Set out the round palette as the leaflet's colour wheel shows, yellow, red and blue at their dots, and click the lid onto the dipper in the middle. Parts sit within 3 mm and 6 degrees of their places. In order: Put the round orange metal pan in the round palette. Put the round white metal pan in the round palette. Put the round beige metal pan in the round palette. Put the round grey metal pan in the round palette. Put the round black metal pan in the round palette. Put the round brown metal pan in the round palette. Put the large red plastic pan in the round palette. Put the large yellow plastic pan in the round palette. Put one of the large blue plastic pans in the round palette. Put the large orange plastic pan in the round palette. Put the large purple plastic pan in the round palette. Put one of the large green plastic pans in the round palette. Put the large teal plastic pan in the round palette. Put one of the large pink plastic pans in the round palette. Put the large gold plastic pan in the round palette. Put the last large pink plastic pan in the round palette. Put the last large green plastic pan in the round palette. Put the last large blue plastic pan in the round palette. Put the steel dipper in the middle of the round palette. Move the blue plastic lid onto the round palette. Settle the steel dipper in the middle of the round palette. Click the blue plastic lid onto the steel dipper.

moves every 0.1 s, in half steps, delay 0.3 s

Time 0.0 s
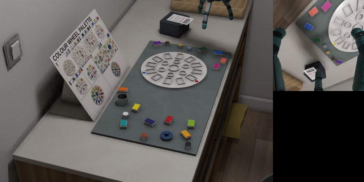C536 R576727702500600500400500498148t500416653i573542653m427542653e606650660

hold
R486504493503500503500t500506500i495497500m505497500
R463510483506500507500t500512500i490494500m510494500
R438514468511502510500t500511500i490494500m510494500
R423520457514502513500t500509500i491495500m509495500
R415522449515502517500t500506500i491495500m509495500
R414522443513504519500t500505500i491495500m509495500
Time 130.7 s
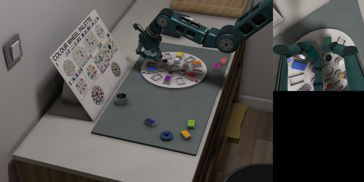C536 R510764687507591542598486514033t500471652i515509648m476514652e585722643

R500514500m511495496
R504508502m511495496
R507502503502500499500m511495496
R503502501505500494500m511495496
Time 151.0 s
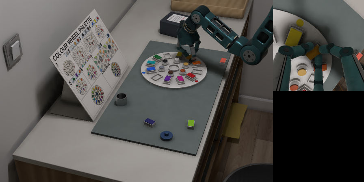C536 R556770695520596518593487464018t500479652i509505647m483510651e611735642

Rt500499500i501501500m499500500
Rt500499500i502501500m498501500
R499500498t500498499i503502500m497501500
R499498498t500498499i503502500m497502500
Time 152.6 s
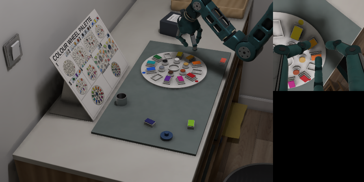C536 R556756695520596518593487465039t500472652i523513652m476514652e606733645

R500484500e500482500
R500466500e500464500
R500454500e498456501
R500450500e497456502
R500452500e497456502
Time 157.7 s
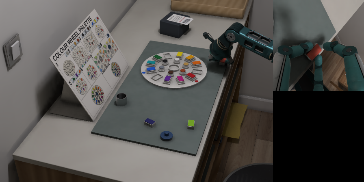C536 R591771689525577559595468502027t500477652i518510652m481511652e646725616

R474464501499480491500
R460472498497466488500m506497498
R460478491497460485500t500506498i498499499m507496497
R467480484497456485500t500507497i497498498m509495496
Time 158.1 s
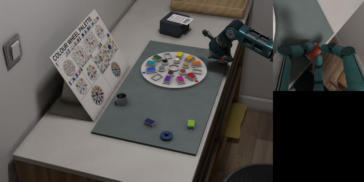C536 R590767690524577559594467503020t500478651i512507649m483510651e645725617

R474484479497456488500
R475486481498456489500t500508497i497498499m510494496
R473488482498454489500
R473490482499454491500
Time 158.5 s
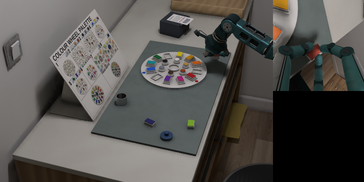C536 R582762688515576564586458530019t500479652i510506648m483510651e641726620

R473492482498456494500
R473494482499456496500
R473496482501454497500
R475498481499454498500
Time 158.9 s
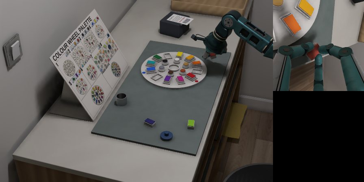C536 R576759684500576565570453554016t500479652i508504647m483510652e641726621

R476500480498454501500
R475502478499454503500
R478508474499454506500
R478510474498454508500
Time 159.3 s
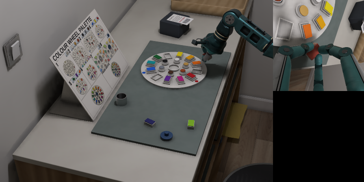C536 R569758679478576561542451576016t500479652i507504647m483510652e640726621

R479512473498456511500
R476514473498460511500
R478514479498466511500
R481512486498474511500
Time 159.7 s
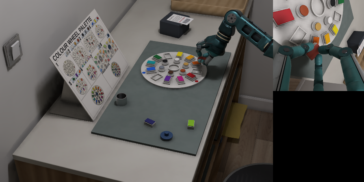C536 R563760674455575549515453587016t500479652i507504647m483510652e640726620

R488508493497486507500
hold
R500500500500498500500
hold
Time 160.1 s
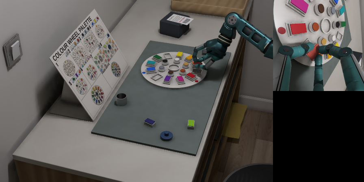C536 R558762668438571534496455589016t500479652i507504647m483510652e640726620

hold
R503506498
R504514499502500499500
R504518499
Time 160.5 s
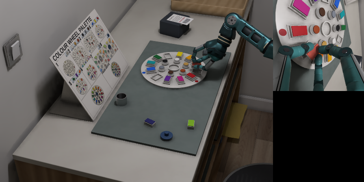C536 R558763668436571531494455589016t500479652i507504647m483510652e640726620

R502516499
R500514500
R500512500
R502508496
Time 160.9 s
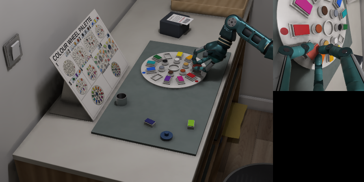C536 R558765668437571532494454589016t500479652i507504647m483510652e640726620

R503504493499502498500
R502504496491502497500
R499502503483500497500
R499506506481498496500
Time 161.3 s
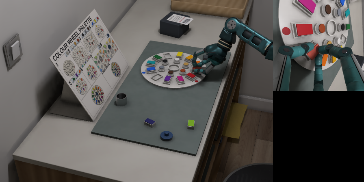C536 R558768668437570532494454589016t500479652i507504647m483510652e641726619

R499506506482500495500
R499504503
R500500500497500499500
hold
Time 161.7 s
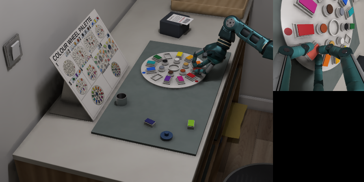C536 R559769668439575525493463593016t500479652i507504647m483510652e638726622

R500500500
Rt500506498m507495497
R500502500t500502499m502498499
Rt500499500m499500500
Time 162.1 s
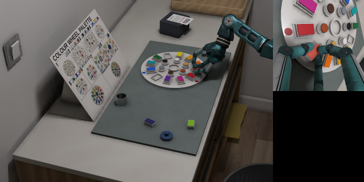C536 R558769668440577522493468594016t500479652i507504647m483510652e636726624

Rt500499500i501501500m499501500
R500500500t500498500i502501500m498501500
Rt500498500i503502500m498501500
R500496500t500494500i508505502m494503500
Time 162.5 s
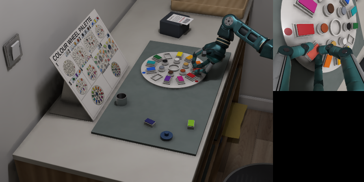C536 R558769668439577522493468594017t500478652i507504647m482510652e636726624

R499480496t500488500i516509504m488507501
R497464485502498499500t500487500i520511504m485508500
R490468456502496496500t500491500i517510503m490506500
R482478428504492495500m495503500
R480486410505490497500
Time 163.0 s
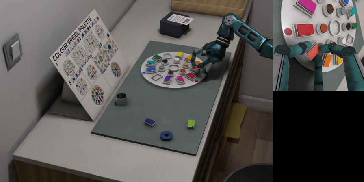C536 R558767668440577522493468594032t500472652i515509649m477513652e636726624

R479490405505488497500
R473490404505488497500
R472492405503488498500i501501501
R476494405502488499500
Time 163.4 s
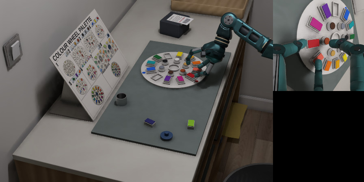C536 R555762654441578521487465593057t500463652i531518652m467519652e640726621

R479496405500488500500
R483498405499488503500
R485498404499490503500
R485500404497492502500
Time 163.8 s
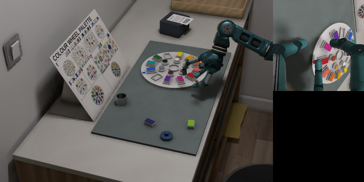C536 R550760633441579519479462590059t500463652i532519653m467519652e642726622

R481500404495494503500
R481504404494496502500
R479504405494496502500
R480506407494498502500
